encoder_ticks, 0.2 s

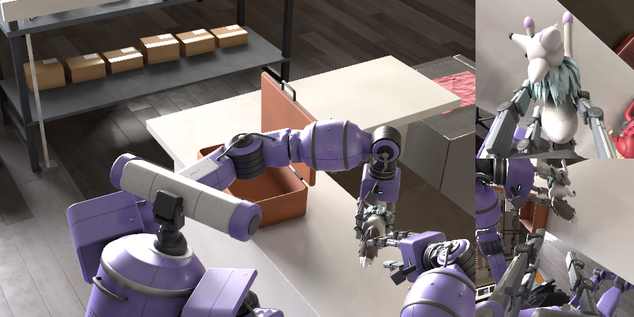R joints 115 123 -83 111 -23 66 -152, 454 -291 1295, 29 78 -56, -20 -52 -83, 44. L joints 123 21 -72 51 -82 100 -91, 636 -139 1176, 0 0 -100, 53 -85 0, 57. Torso joints 478. Camera -681 -910 2378, 60 57 -56, 70 -72 2
3357,3443,1102,3314,1784,2801,314,44,3453,2292,1234,2631,1112,3182,1018,57,478

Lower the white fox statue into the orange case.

3357,3442,1102,3314,1783,2800,314,44,3487,2284,1242,2589,1122,3212,998,48,478
